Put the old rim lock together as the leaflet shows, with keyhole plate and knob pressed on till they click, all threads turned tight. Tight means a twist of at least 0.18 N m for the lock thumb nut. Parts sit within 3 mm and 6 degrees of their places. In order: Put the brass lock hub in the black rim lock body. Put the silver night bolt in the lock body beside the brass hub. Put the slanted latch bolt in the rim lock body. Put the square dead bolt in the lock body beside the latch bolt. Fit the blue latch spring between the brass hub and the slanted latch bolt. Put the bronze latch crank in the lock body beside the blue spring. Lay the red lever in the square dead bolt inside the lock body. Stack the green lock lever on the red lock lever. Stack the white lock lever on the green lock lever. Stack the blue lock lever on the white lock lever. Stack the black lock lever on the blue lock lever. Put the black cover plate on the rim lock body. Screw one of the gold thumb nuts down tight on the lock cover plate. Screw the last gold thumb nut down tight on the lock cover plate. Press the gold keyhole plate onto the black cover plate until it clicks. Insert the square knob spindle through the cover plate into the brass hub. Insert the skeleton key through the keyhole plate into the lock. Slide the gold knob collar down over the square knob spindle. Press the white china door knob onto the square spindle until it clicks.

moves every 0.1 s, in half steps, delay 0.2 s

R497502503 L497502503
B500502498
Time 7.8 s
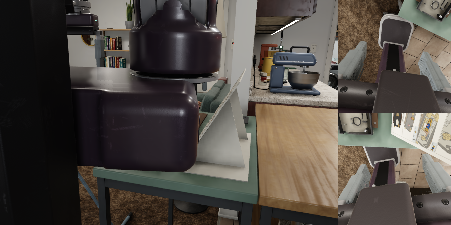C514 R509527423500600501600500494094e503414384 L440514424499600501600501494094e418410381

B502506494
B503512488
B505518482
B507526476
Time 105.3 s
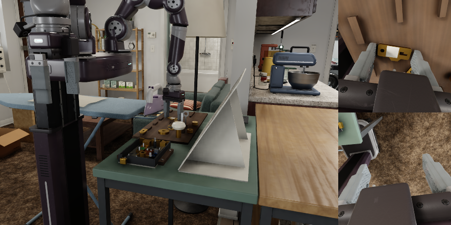C514 R441527388501600500479500402094e432415429 L506583553500600500582500443063e504457552

L498466501498526499500
Re501498504 L498476499500544500500e492470500
Re498498506 L498490499500562500500e507482496
L500498500500576500500e507490496
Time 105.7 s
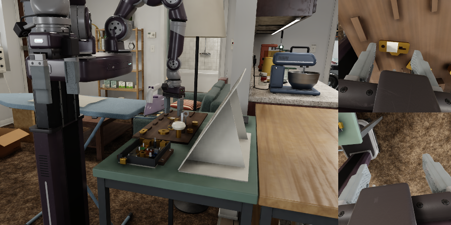C514 R441527388501600500479500402094e432415429 L506577553500600500576499435063e502452553

L502502501500586500500
L502502501500590500500
L500502500500590500500e498496499
L498502499500588500500
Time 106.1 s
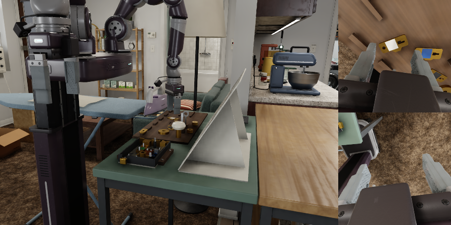C514 R441527388501600500479500402094e432415429 L506576552500600500532500405063e503450552

L498502499500584500500
Re498498506 L500502500500570500500e501496496
L500502500500556500500
L499502502500536500500
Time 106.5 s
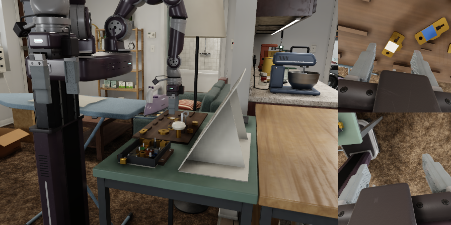C514 R441527388501600500479500402094e432415429 L506576552500600500468500405063e502450552

L499502502500520500500
hold
L499502502500502500500
L499502502
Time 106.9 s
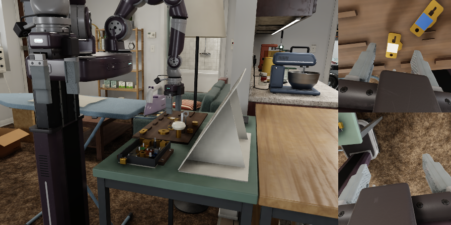C514 R441527388501600500479500402094e432415429 L507576552500600500441500419063e503450552

hold
L498504501500498500481
L499506502500496500500
L499510502500492500500
L499518502
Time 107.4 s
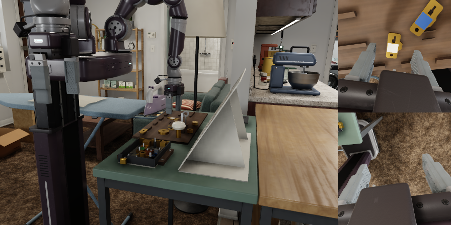C514 R441527388501600500479500402094e432415429 L507576552500600500441500419055e503450552

L498528501
L499532502
L498530501
L499522502
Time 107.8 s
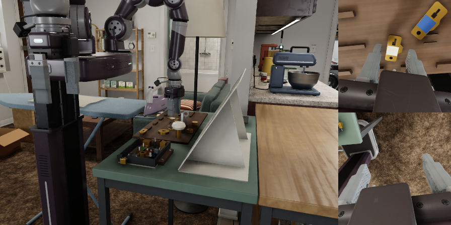C514 R441527388501600500479500402094e432415429 L507579552500600500444500417044e505453552

L499514502
hold
hold
hold
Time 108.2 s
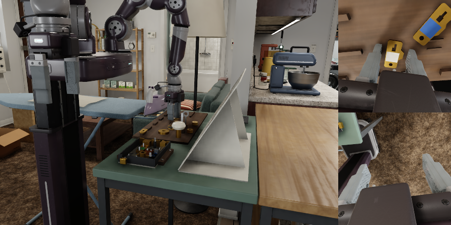C514 R441527388501600500479500402094e432415429 L507584552500600500444500417044e506458551

hold
L498502501500500500460
L498502501500500500460
L499502502500500500470
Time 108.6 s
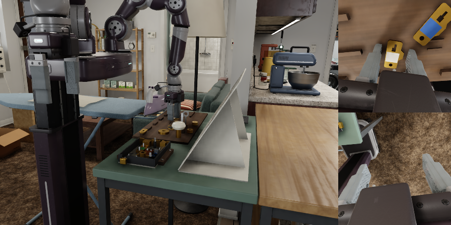C514 R441527388501600500479500402094e432415429 L507584552500600500444500417044e506458551

hold
L499496502
L498488501
L497470495500496500500
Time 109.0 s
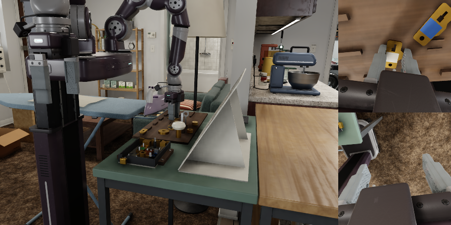C514 R441527388501600500479500402094e432415429 L507584552500600500444500417029e506458551

L494450486500492500500
L487446465500480500500
Re498498506 L480458440500464500500e472452444
Re498498508 L473476411500450500500e476470418
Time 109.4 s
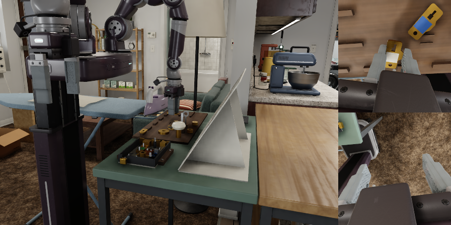C514 R441527388501600500479500402094e432415429 L506576550500600500448500415029e503451550

L467492389498436499500e462484400
Re498498506 L463500375498428499500e459494390
L463502369498424499500e452496393
Re499496502 L463502369498424501500e445498401
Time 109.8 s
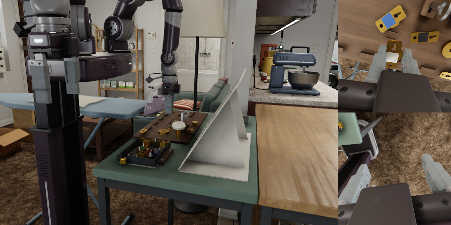C514 R441527388501600500479500402094e432415429 L500571529501600501485501401029e497445533

Re499498504 L463500369496426501500e442498413
Re498500506 L465498367496428501500e436500427
L466498363498426501500e431502443
Re501496498 L466498363498424499500e457504475
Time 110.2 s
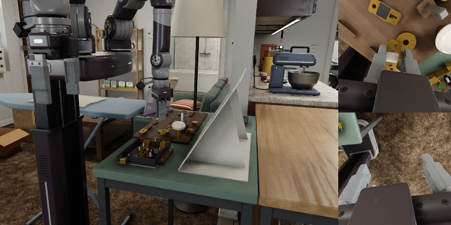C514 R441527388501600500479500402094e432415429 L492572502500600501539500408029e488446510

Re501494498 L460500366498424499500e440518447
L459500374498430499500
L466504393498440499500
L475512420496454501500
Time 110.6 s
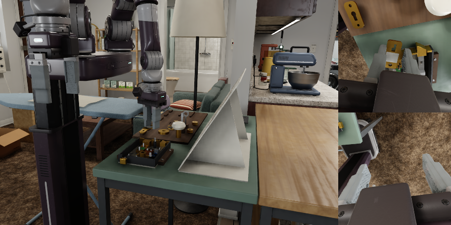C514 R441527388501600500479500402094e432415429 L485571474500600501581500442029e474449497

L483526449496470501500
L491534474498484499500
L496530491498494499500
L499522498498498499500
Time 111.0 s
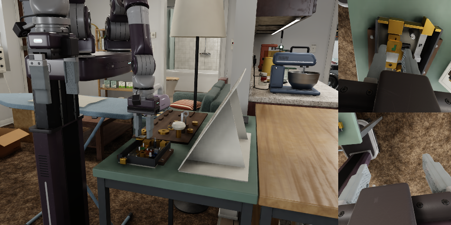C514 R441527388501600500479500402094e432415430 L481574458500600500595500468029e468456490

hold
hold
hold
hold
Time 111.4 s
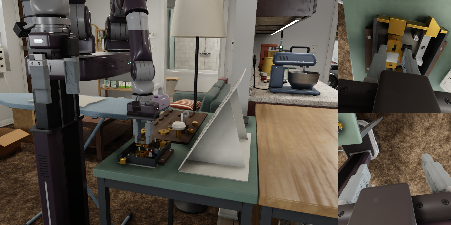C514 R441527388501600500479500402094e432415429 L481578457501600499595499469029e468460489

L499504504
L499508504500498500500
L499510502
L499510502
L499510502
L499510502
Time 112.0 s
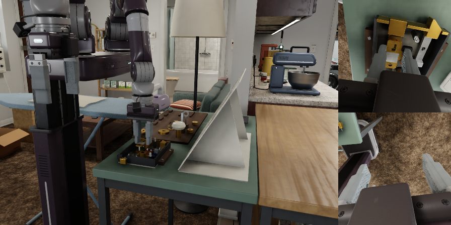C514 R441527388501600500479500402094e432415429 L481579458501600499595499470029e468461488

L499510502
L499510502
L498512501
L498510501
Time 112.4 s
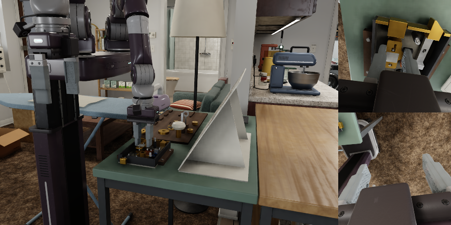C514 R441527388501600500479500402094e432415429 L481581458500600499595499470029e468463488

L499506502
hold
L499502502
hold
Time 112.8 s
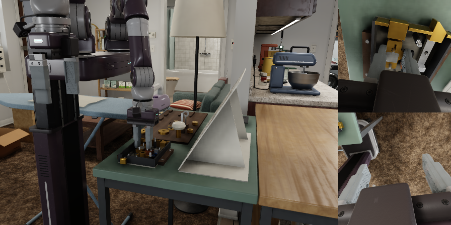C514 R441527388501600500479500402094e432415429 L481583458500600499595499470029e468464488

hold
hold
L499502502500500500513
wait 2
L499494504
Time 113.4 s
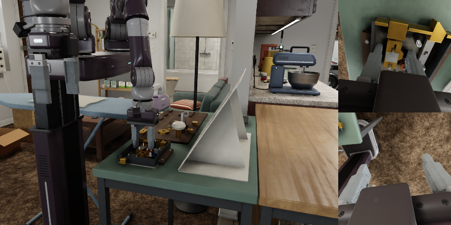C514 R441527388501600500479500402094e432415429 L481583458501600499595499470042e468464488

L499482504
L499462504
L500442506500504500500
L507440521500516500500
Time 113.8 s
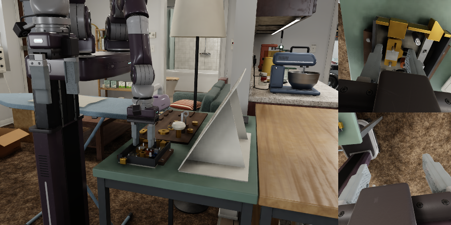C514 R441527388501600500479500402094e432415429 L481580458501600499595499470042e468462488

L516452538500532500500
L529474565500554500500
L539492590502576501500
L546500607502590501500
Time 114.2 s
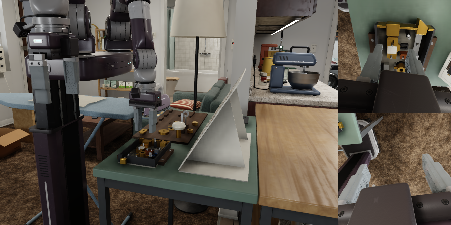C514 R441527388501600500479500402094e432415429 L483568463501600498589499454042e469451493

L550502616501598498500
L551502619501600498500
L551502621502602499500
L551502621502602499500
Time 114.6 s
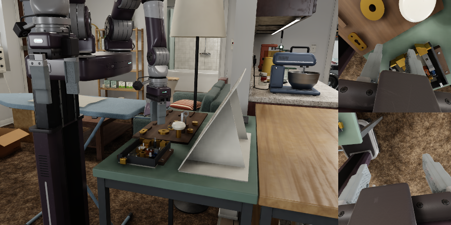C514 R441527388501600500479500402094e432415429 L493568486500600498542498409042e478445502

L549502618502602499500
L549504618502600499500
L549508618502598501500
L545520603501588502500
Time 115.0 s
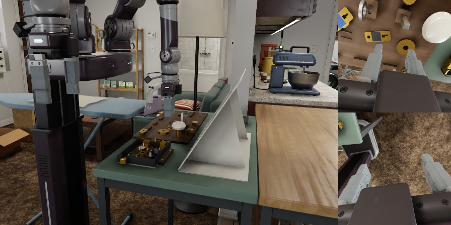C514 R441527388501600500479500402094e432415429 L503568510501600499469500405042e491443516

L543530581502572501500
L532532557502550499500
L517524534502530499500
L508514515501514498500
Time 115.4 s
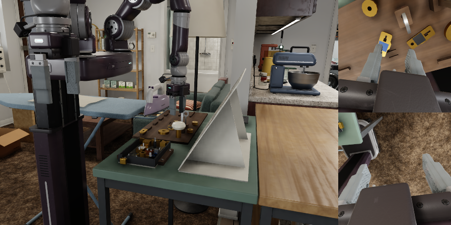C514 R441527388501600500479500402094e432415429 L511573531499600499421499438042e504446532

L505506506
hold
hold
L499502502500494500530
